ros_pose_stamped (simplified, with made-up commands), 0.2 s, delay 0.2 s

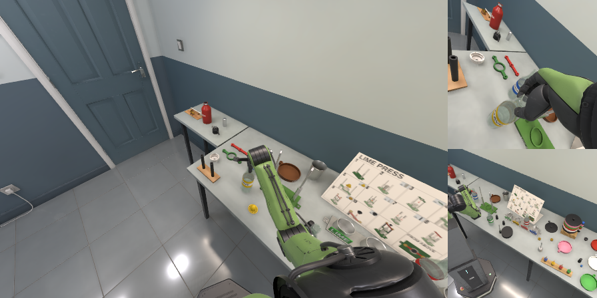R 543 -294 202, 0 0 -100, 87 -49 0, 21, tips 16 29 124, 24 64 125, 6 65 126, -10 40 63. Base. Camera 129 -25 783, 69 -22 -69, -30 -95 0
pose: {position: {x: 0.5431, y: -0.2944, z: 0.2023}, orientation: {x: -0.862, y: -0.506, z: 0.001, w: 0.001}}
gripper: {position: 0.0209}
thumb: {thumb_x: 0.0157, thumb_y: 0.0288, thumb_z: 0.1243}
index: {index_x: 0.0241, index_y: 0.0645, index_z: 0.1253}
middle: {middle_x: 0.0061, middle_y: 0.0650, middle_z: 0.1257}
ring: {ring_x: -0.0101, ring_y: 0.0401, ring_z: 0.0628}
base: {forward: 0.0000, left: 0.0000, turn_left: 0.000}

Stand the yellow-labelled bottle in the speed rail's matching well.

pose: {position: {x: 0.5498, y: -0.3077, z: 0.2815}, orientation: {x: -0.884, y: -0.467, z: 0.000, w: 0.001}}
gripper: {position: 0.0056}
thumb: {thumb_x: 0.0183, thumb_y: 0.0583, thumb_z: 0.1128}
index: {index_x: 0.0218, index_y: 0.0497, index_z: 0.1201}
middle: {middle_x: 0.0057, middle_y: 0.0477, middle_z: 0.1181}
ring: {ring_x: -0.0101, ring_y: 0.0412, ring_z: 0.0581}
base: {forward: 0.0000, left: 0.0000, turn_left: 0.001}
